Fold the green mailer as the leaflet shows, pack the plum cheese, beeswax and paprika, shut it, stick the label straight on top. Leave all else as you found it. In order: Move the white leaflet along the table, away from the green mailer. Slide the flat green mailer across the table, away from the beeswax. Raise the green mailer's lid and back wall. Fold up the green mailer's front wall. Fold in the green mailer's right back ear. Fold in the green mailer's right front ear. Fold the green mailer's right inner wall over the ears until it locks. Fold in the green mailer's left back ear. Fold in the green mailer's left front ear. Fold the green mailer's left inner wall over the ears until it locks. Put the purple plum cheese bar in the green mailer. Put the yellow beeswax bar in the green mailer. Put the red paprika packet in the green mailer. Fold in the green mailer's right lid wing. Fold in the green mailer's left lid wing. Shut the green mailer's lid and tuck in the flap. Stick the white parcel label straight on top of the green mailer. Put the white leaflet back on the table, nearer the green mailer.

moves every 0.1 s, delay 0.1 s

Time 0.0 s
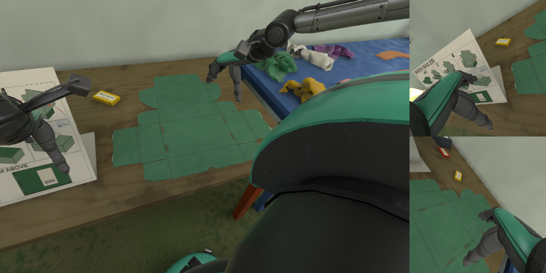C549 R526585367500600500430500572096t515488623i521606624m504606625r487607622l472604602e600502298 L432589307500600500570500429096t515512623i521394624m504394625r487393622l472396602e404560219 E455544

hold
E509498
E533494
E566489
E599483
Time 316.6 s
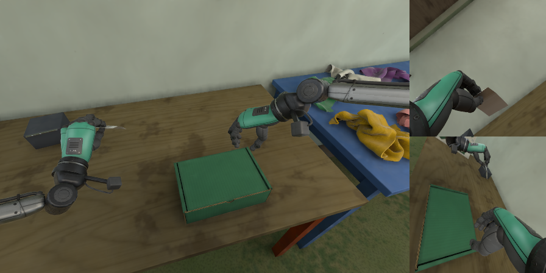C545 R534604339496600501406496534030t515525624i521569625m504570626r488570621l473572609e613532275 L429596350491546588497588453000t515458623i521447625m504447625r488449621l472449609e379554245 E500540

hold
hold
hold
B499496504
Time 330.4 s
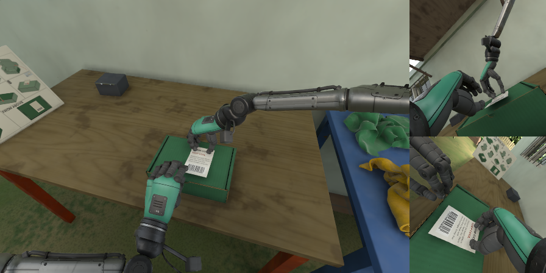C545 R502619349497600501406497535030t515524625i521569625m504570626r488570621l473572609e587538295 L489611319522547585490588454017t515469624i521437625m504437626r487436622l473434609e396579260 E500540

R500505500499500499500t498500500 L489497505
R500504500499500498500 L477493508
R500503500499500498500 L471491509
R500503498 L472491508
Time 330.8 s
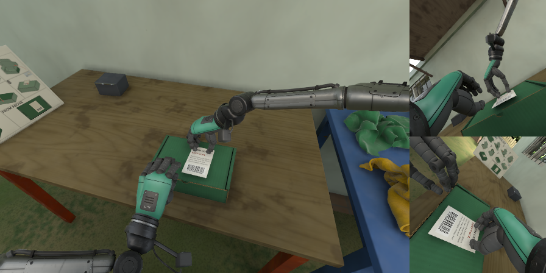C545 R502619349499600500406499535029t515525625i521569625m504569625r488570621l473572609e586537295 L483609321522547585490588454017t515469624i521437625m504437626r487436622l473434609e393576257 E500540

R499502493t499499499 L473491507
R498503487 L472491508
R496503482 L472491508
R495502478t502499500 L473491507
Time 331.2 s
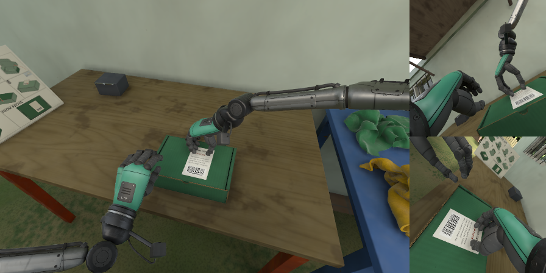C545 R501620346500600500406500535030t513524624i521569625m504569625r488570621l473572609e586536295 L471605324522547585489588454017t515469624i521437625m504437626r487436622l473434609e385567252 E500540

R494502475t502500500e499484499 L478493506
R494502475 L484494504
R494502477t502500500e499489499 L492497502
R495502479e501495499
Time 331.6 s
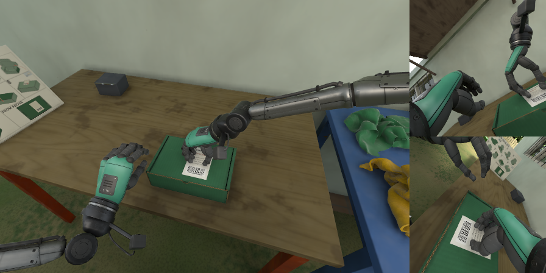C545 R499620336500600500406500535030t514524624i521569625m504569625r488570621l473572609e586530294 L463602327522547585489588454017t515469624i521437625m504437626r487436622l473434609e381560247 E500540

R496501484e502499499
R498501488e503501499
R499501493e504505499
Re502506500
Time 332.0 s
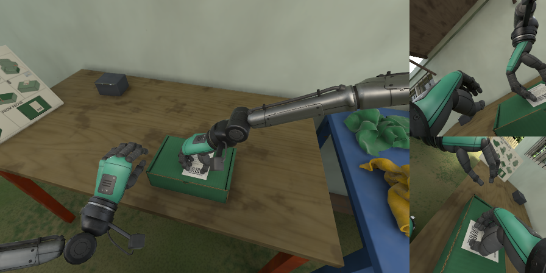C545 R497620330499600500406500535030t516524624i521569625m504569625r488570621l473572609e586528294 L463602327522547585490588454017t515469624i521437625m504437626r487436622l473434609e381560246 E500540

Rt499500500
L500500500
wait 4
Rm501501500 L500499499
Rm501502500
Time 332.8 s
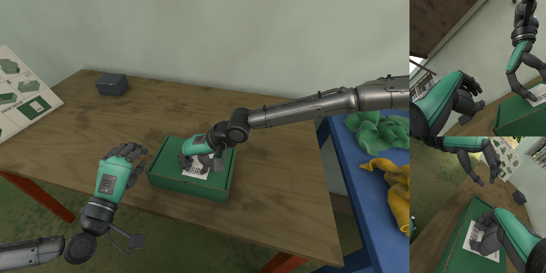C545 R497620330500600500406500535030t515524624i521569625m504569625r488570621l473572609e587530294 L463602327522547585490588454017t515469624i521437625m504437626r487436622l473434609e381560246 E500540

Rm501502501
Rm500501501
Rt501504499i500498499m499499500
Rt501508499i500496500m499498500
R500502499i500497500
Rt500497501i500502500m500500501
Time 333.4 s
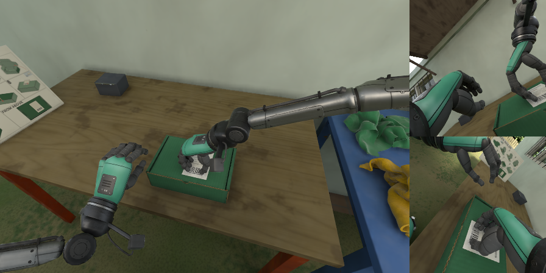C545 R497620330500600500406500535025t515528623i521567625m504569625r488570621l473572609e587530294 L463602326522547585490588454017t515469624i521437625m504437626r487436622l473434609e381560246 E500540

R500502499i500504500
Rm500502500
R500500500500500500500t500496501m500502501
hold
